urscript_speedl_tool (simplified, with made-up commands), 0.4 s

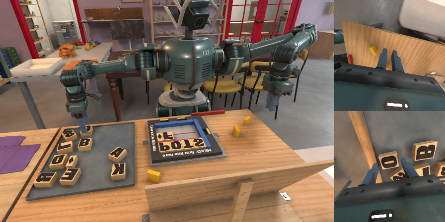R -357 436 652, 0 100 0, 23 0 -97, 62. L 408 367 654, 1 100 0, 15 0 -99, 14. Base. Camera 482, -1 50 87, 100 2 0

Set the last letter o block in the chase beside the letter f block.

right: speedl(in_tool([0.000, 0.000, 0.021, 0.00, 0.00, 0.00]), a=5)
right: rq_move(111)
left: speedl(in_tool([0.000, 0.000, 0.000, 0.00, 0.00, 0.00]), a=5)
left: rq_move(223)
set_base([0.000, 0.000, 0.000])
